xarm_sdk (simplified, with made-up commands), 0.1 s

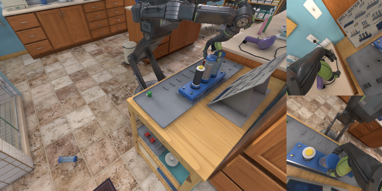R 552 -100 987, 20 -5 -98, -97 12 -20, 52, tips 14 11 124, 23 77 125, 6 77 125, -10 42 56, -22 42 51. L 496 322 1048, 4 0 -100, -100 0 -4, 41, tips 15 -19 124, 23 -74 126, 6 -75 126, -10 -40 66, -22 -39 60. Base. Camera 861 -816 1379, -57 42 -70, 62 78 -3
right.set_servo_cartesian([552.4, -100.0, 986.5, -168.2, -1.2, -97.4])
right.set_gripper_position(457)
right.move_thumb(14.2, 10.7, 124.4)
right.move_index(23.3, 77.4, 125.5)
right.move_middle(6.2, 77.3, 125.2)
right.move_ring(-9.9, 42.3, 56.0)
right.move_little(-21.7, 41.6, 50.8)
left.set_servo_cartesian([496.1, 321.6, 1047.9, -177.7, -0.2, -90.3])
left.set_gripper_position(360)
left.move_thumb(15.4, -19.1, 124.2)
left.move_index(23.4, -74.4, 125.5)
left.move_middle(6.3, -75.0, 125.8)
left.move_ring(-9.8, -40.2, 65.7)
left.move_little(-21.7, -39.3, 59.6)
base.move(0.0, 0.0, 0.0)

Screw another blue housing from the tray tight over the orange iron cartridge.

right.set_servo_cartesian([552.3, -100.4, 987.6, -167.7, -0.5, -125.4])
right.set_gripper_position(326)
right.move_thumb(17.6, 28.5, 122.3)
right.move_index(22.5, 70.2, 124.5)
right.move_middle(6.4, 70.7, 123.9)
right.move_ring(-10.4, 41.8, 56.5)
right.move_little(-21.1, 40.8, 51.5)
left.set_servo_cartesian([495.7, 321.5, 1047.8, -177.7, -0.2, -90.3])
left.set_gripper_position(359)
left.move_thumb(15.3, -18.5, 124.3)
left.move_index(23.6, -75.2, 125.6)
left.move_middle(6.3, -75.3, 125.8)
left.move_ring(-9.8, -40.2, 65.8)
left.move_little(-21.3, -39.2, 58.9)
base.move(-0.1, 0.0, 0.0)
